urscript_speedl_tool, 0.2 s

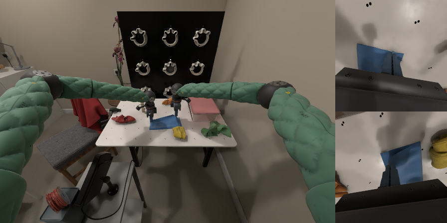R 67 581 742, 0 100 0, 6 0 -100, 1. L -126 620 715, 0 100 0, -5 0 100, 2. Base. Head 2 36. Camera 640, 0 60 80, 100 0 0

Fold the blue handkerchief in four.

speedl(in_tool([0.000, 0.002, -0.003, 0.00, 0.00, 0.00]), a=5) # right
rq_move(255) # right
speedl(in_tool([0.000, 0.000, 0.000, 0.00, 0.00, 0.00]), a=5) # left
rq_move(248) # left
set_base([0.000, 0.000, 0.00])
set_head([0.00, 0.00])
